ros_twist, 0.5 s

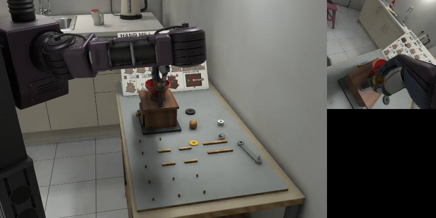R 438 -136 209, -1 -1 -100, 25 97 -2, 20, tips 12 21 105, 21 54 106, 5 55 106, -9 34 55, -18 33 49. Base. Camera -318 -889 656, 63 62 -46, 70 -72 0

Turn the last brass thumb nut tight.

twist: {linear: {x: 0.000, y: 0.001, z: -0.002}, angular: {x: 0.01, y: 0.00, z: -1.51}}
gripper: {position: 0.004}
thumb: {thumb_x: 0.002, thumb_y: 0.007, thumb_z: -0.003}
index: {index_x: -0.002, index_y: -0.005, index_z: -0.002}
middle: {middle_x: 0.000, middle_y: -0.005, middle_z: -0.002}
ring: {ring_x: 0.000, ring_y: 0.000, ring_z: -0.003}
little: {little_x: 0.001, little_y: 0.000, little_z: -0.005}
cmd_vel: {linear: {x: 0.000, y: 0.000}, angular: {z: 0.000}}
